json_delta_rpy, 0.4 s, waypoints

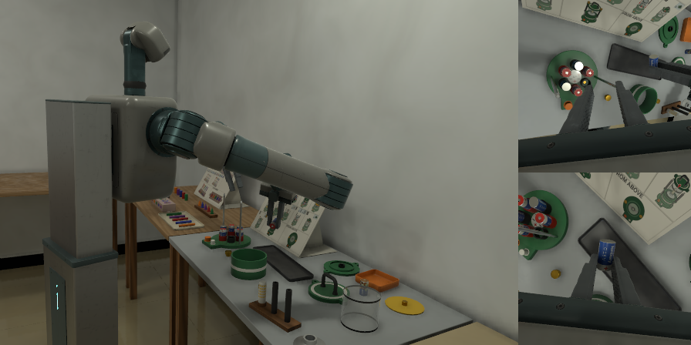R 579 -101 900, 17 25 -95, 35 -92 -18, 25. L 590 139 1003, 1 -46 -89, 5 -89 46, 40. Base. Camera -546 -1138 1348, 70 70 -16, 71 -70 4

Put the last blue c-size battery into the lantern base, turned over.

{"right": {"position": {"x": 36.8, "y": 47.7, "z": 74.1}, "rotation": {"roll": -0.5, "pitch": -12.2, "yaw": 25.1}, "grip": 0.00}, "left": {"position": {"x": 67.6, "y": -76.7, "z": 75.9}, "rotation": {"roll": -23.4, "pitch": -1.0, "yaw": -15.3}}}
